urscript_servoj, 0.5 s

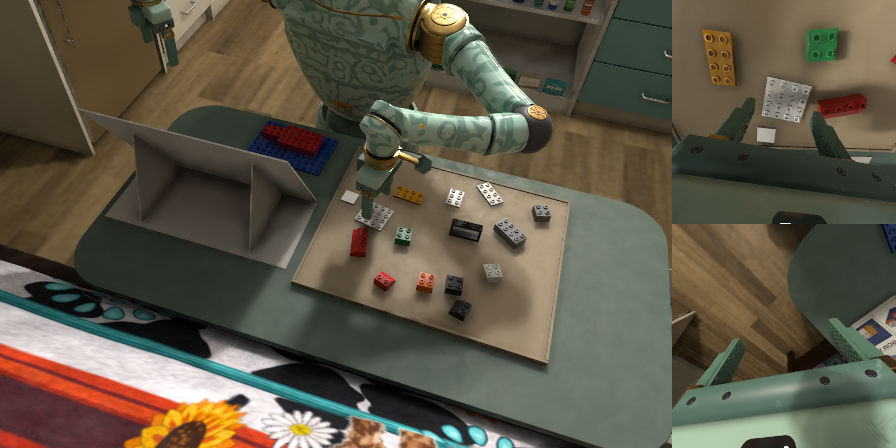R joints 139 74 -90 124 -120 134 -157, 455 -332 184, 0 0 -100, 35 94 0, 110. L joints 101 60 -73 119 130 -122 9, 515 274 57, 0 0 -100, 100 -2 0, 72. Torso joints 90. Base. Camera 1272 590 957, -56 -31 -77, -50 87 2
servoj([2.4247, 1.2884, -1.5716, 2.1593, -2.0976, 2.3453, -2.7414]) # right
rq_move(0) # right
servoj([1.7657, 1.0548, -1.2705, 2.0824, 2.2693, -2.1330, 0.1558]) # left
rq_move(87) # left
set_torso([0.090])
set_base([0.000, 0.000, 0.0000])

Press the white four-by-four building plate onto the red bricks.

servoj([1.6815, 1.0439, -1.2662, 2.0666, 2.1614, -2.0719, 0.1147]) # left
